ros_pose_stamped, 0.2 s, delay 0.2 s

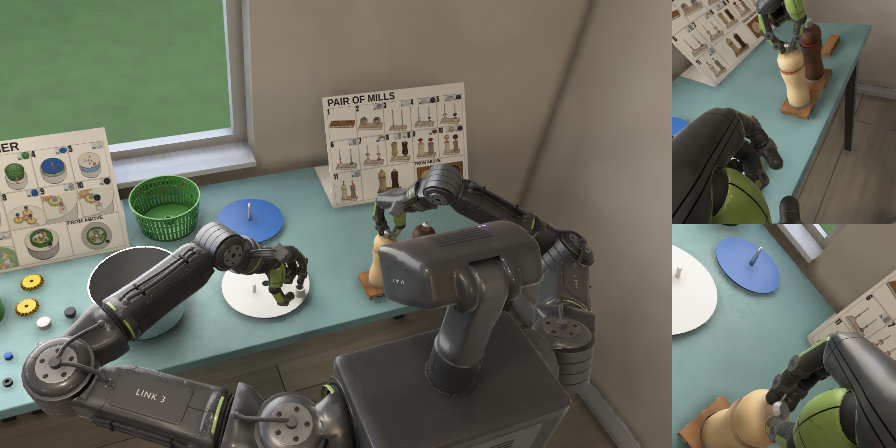R 512 -154 181, -1 0 -100, 94 33 -1, 8, tips 14 35 124, 24 57 125, 6 59 125, -10 41 57, -21 40 52. L 371 104 218, -28 -28 -92, -71 70 0, 14, tips 18 -26 107, 17 -68 108, 6 -44 74, -10 -40 66, -22 -39 59. Base. Camera -336 341 1079, 68 -29 -67, -34 -94 6
right_pose: {position: {x: 0.5115, y: -0.1540, z: 0.1813}, orientation: {x: -0.579, y: -0.815, z: 0.001, w: 0.004}}
right_gripper: {position: 0.0081}
right_thumb: {thumb_x: 0.0143, thumb_y: 0.0349, thumb_z: 0.1236}
right_index: {index_x: 0.0237, index_y: 0.0568, index_z: 0.1250}
right_middle: {middle_x: 0.0058, middle_y: 0.0592, middle_z: 0.1249}
right_ring: {ring_x: -0.0096, ring_y: 0.0406, ring_z: 0.0571}
right_little: {little_x: -0.0213, little_y: 0.0403, little_z: 0.0522}
left_pose: {position: {x: 0.3707, y: 0.1040, z: 0.2176}, orientation: {x: 0.380, y: -0.903, z: 0.076, w: 0.185}}
left_gripper: {position: 0.0143}
left_thumb: {thumb_x: 0.0176, thumb_y: -0.0263, thumb_z: 0.1065}
left_index: {index_x: 0.0173, index_y: -0.0675, index_z: 0.1077}
left_middle: {middle_x: 0.0062, middle_y: -0.0437, middle_z: 0.0741}
left_ring: {ring_x: -0.0096, ring_y: -0.0399, ring_z: 0.0661}
left_little: {little_x: -0.0215, little_y: -0.0388, little_z: 0.0595}
base: {forward: 0.0000, left: 0.0000, turn_left: 0.000}

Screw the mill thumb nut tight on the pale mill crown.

right_pose: {position: {x: 0.5112, y: -0.1532, z: 0.1811}, orientation: {x: -0.708, y: -0.706, z: 0.001, w: 0.001}}
right_gripper: {position: 0.0121}
right_thumb: {thumb_x: 0.0142, thumb_y: 0.0314, thumb_z: 0.1236}
right_index: {index_x: 0.0241, index_y: 0.0596, index_z: 0.1252}
right_middle: {middle_x: 0.0059, middle_y: 0.0622, middle_z: 0.1250}
right_ring: {ring_x: -0.0096, ring_y: 0.0408, ring_z: 0.0580}
right_little: {little_x: -0.0214, little_y: 0.0405, little_z: 0.0530}
left_pose: {position: {x: 0.3710, y: 0.1043, z: 0.2174}, orientation: {x: 0.380, y: -0.903, z: 0.075, w: 0.185}}
left_thumb: {thumb_x: 0.0176, thumb_y: -0.0262, thumb_z: 0.1065}
left_index: {index_x: 0.0173, index_y: -0.0676, index_z: 0.1076}
left_middle: {middle_x: 0.0061, middle_y: -0.0438, middle_z: 0.0742}
left_ring: {ring_x: -0.0097, ring_y: -0.0398, ring_z: 0.0661}
left_little: {little_x: -0.0213, little_y: -0.0387, little_z: 0.0595}
base: {forward: -0.0001, left: 0.0000, turn_left: 0.000}
